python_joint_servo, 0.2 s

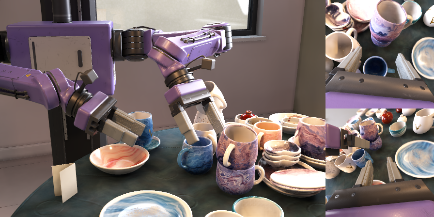R joints 89 0 87 60 109 29 -26, 611 236 123, 28 86 -43, 91 -38 -16, 36. L joints 109 67 73 107 30 98 51, 582 399 108, 47 39 -79, 63 -78 -1, 86. Torso joints 549. Camera 1350 237 414, -95 8 -30, 8 100 0
right.servo_j([1.545, 0.002, 1.518, 1.049, 1.903, 0.498, -0.452])
right.gripper.move(0.036)
left.servo_j([1.908, 1.175, 1.270, 1.864, 0.529, 1.703, 0.885])
left.gripper.move(0.086)
torso.move(0.549)

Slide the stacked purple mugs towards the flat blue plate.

right.servo_j([1.547, 0.003, 1.517, 1.052, 1.901, 0.496, -0.447])
left.servo_j([1.824, 1.154, 1.289, 1.736, 0.634, 1.526, 0.859])
